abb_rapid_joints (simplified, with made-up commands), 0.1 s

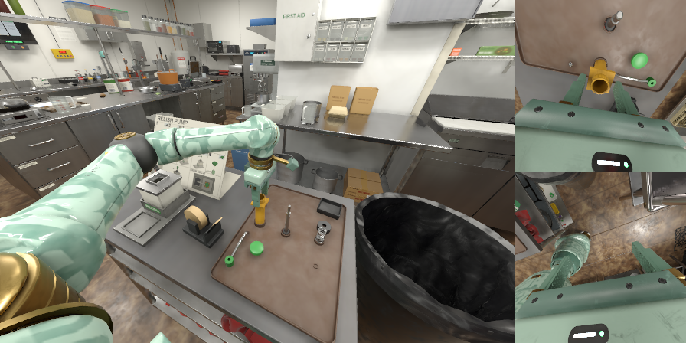R joints 19 136 -10 110 162 -93 35, 355 -446 297, 0 0 -100, 0 -100 0, 110. L joints 97 48 -84 101 128 -116 6, 507 246 130, 1 0 -100, -100 -9 -1, 51. Torso joints 292. Base. Head 31 34. Camera 160 46 496, 71 43 -56, 52 -85 0
T_ROB_R: MoveAbsJ [18.9,136.4,-10.2,110.4,162.4,-93.4,35.0], v10, fine, tool0;
T_ROB_R: g_MoveTo 110.0;
T_ROB_L: MoveAbsJ [96.8,48.4,-83.6,100.9,127.6,-116.0,6.1], v10, fine, tool0;
T_ROB_L: g_MoveTo 50.5;
Set_torso [292.2];
Set_base [0.0,0.0,0.0];
Set_head [31.5,34.0];

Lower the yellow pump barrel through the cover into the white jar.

T_ROB_L: MoveAbsJ [96.8,48.3,-83.6,100.7,127.6,-116.1,6.0], v10, fine, tool0;
T_ROB_L: g_MoveTo 25.5;
Set_base [-0.1,0.0,0.0];
Set_head [31.3,34.0];
